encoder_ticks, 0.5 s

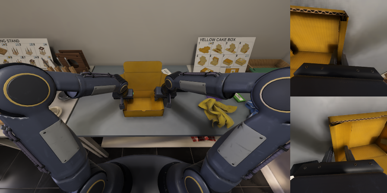R joints -19 22 0 109 -23 38 30, 466 -91 65, 28 18 -94, -6 98 17, 37. L joints -26 26 -10 109 -35 37 42, 482 123 41, 33 1 -94, -1 100 0, 9. Torso joints 382. Base. Head 0 50. Camera 49 0 591, 64 0 -77, 0 -100 0
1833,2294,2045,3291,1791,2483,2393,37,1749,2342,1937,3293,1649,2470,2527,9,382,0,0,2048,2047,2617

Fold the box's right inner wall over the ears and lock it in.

1699,2371,1923,3307,1591,2420,2612,30,1752,2342,1940,3293,1651,2470,2519,0,382,0,0,2048,2047,2617
